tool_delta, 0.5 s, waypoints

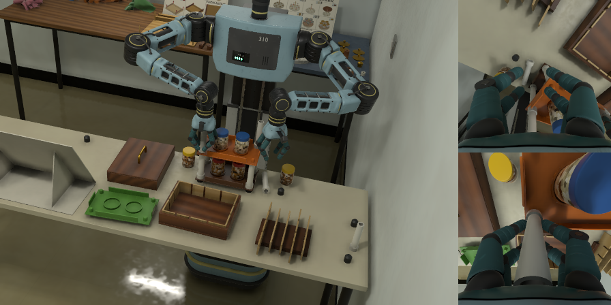R -4 1066 1591, 0 100 1, 98 0 -19, 18, tips 19 -18 131, 19 16 130, -19 11 129, -19 -11 129. L 245 1042 1533, 0 100 0, -96 0 -29, 34, tips 18 25 131, 19 -25 131, -19 -25 131, -19 25 131. Base. Camera 1247, 5 56 82, 100 -9 0

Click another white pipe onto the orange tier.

R500500518500500500485t500505498i500491498m500497499r500503499 L500500500500500500499t500500500i500500500m500500500r500500500 B500500500
